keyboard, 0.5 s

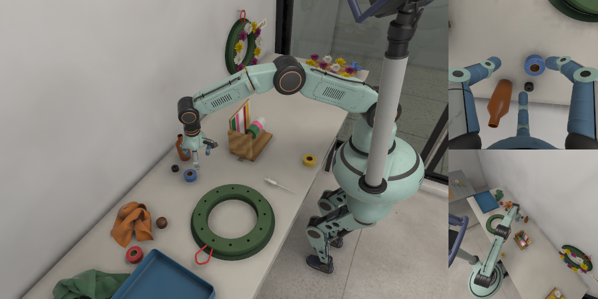R -185 841 828, -3 100 7, -85 1 -53, 75, tips 0 -45 146, 39 22 146, -39 23 147. Base. Camera 1805, -6 69 72, 100 9 0

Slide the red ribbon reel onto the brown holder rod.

> a8 f17 s17
